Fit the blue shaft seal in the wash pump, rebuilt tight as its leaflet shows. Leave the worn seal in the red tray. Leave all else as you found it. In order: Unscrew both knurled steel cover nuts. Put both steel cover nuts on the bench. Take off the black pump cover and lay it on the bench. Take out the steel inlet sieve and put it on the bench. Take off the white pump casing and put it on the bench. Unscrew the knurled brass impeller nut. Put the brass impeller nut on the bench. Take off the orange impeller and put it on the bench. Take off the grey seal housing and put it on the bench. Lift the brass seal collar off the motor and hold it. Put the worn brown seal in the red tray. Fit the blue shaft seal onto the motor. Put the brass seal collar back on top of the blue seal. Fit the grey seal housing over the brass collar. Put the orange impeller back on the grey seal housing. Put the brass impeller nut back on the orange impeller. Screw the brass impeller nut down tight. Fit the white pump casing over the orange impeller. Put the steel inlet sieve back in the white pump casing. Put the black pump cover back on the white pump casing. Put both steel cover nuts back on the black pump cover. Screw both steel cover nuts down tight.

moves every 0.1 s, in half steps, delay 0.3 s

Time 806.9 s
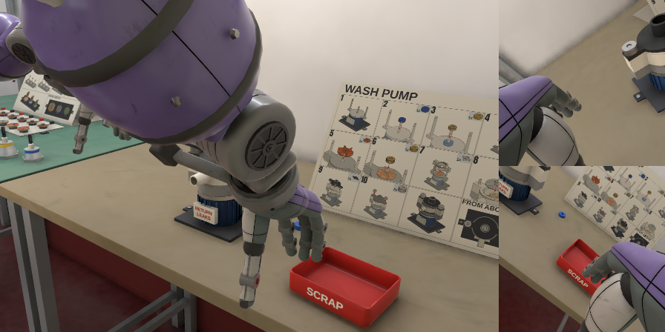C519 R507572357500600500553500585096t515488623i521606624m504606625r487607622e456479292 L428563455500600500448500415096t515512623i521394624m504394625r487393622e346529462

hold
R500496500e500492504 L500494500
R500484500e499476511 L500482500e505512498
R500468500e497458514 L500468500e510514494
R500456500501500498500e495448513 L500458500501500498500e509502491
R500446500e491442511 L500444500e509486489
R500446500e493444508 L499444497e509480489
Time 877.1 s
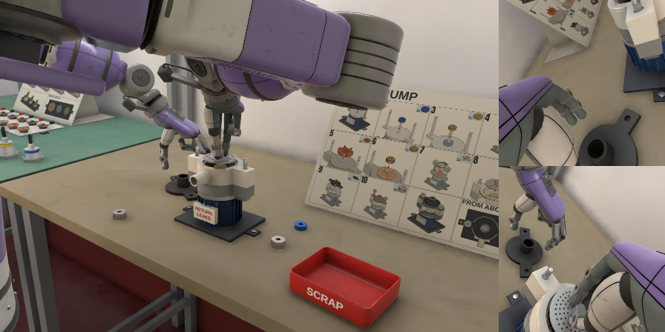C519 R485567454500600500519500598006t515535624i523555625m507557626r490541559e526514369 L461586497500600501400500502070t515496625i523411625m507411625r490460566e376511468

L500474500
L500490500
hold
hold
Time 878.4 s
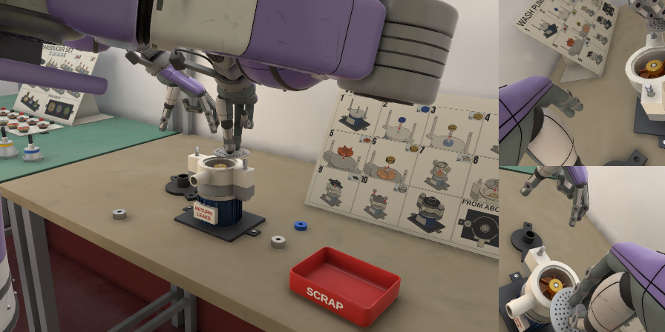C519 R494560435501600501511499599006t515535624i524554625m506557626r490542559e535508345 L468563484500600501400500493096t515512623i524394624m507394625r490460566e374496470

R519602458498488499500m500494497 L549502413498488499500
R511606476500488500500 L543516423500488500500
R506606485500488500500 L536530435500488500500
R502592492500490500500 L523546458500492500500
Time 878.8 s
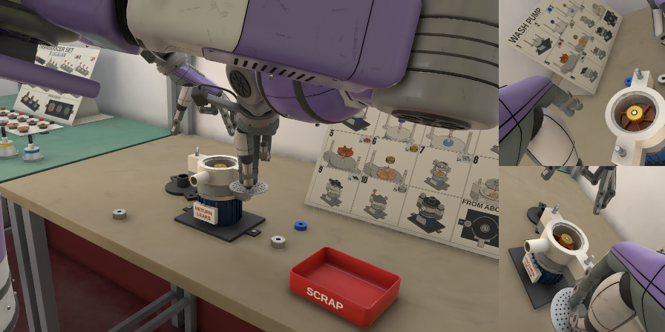C519 R501574420500600500502500600005t515535624i524554625m506557626r490543557e535512329 L479561466500600501401500484096t515512623i524394624m507394625r490460566e384494470

R502572497500494500500 L511554481500494500500e521530496
R500550500 L502546497
R500532500 L500534500
R500514500 L500518500
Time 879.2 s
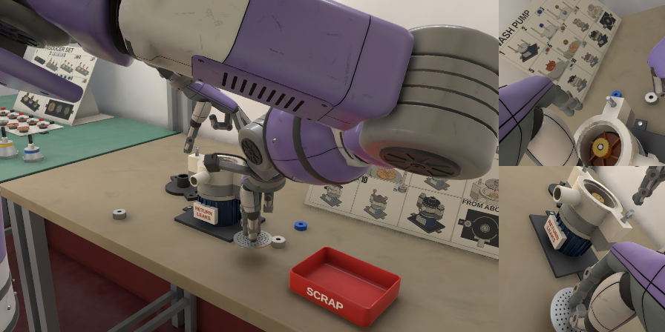C519 R502595417500600500494500600005t515535624i524554625m506557626r490543557e532520329 L485568454500600501403500477096t515512623i524394624m507394625r490460566e392501469

hold
hold
hold
hold
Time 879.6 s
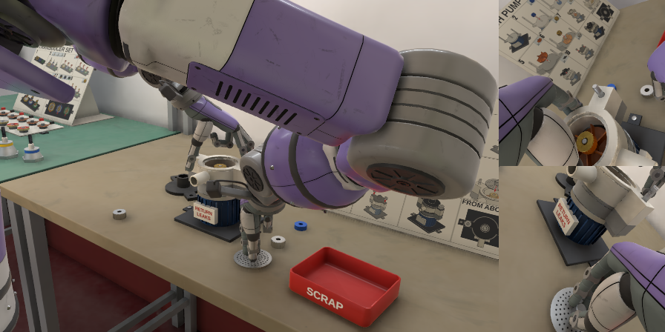C519 R502601417500600500494500600005t515535624i524554625m506557626r490543557e532522330 L486574454500600501403500476096t515512623i524394624m507394625r490460566e393503469

hold
Rm500495498 Lt500498501i500501500
Rt500504499i500499499m500498499 Lt500489502i500505501m500505500
Rt500499500i500501500m499500500 Lt500490502i500505501
Rm500501500 Li500498500m500505500
Rt500498500i500502500m500501500 Lt500501500m500505500
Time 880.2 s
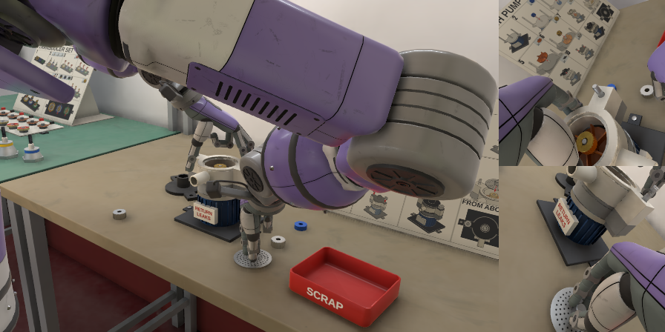C519 R502601417500600500494500600006t515535624i524554625m506557626r490543557e532522330 L486574454500600501403500476096t515511623i523397625m507394625r490460566e393503469

Rt500498500i500503500m500502500 Lm500505500
Rt500497500i500504500m500503500 Lm500505500
Rt500492500i500511500m500509499r500499504 Lm500505500
Rt500489500i500514500m501512499r500498506 Lt500493501i500501500m500503500
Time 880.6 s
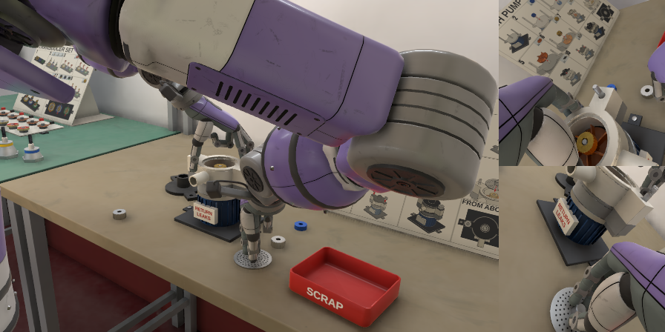C519 R502601417500600500494500600009t514533624i524556625m506559626r490543557e532522330 L486574454500600501403500476091t515506624i523398626m507402625r490460566e393503469

Rt501492500r500498506 L498500499t501483502i500506502m500507500r500500497
Rr500499505 Lt501473502i500511503m500512500
Lt501474501i500511502m500514499r500500497
Li499511502m500515499r500500497
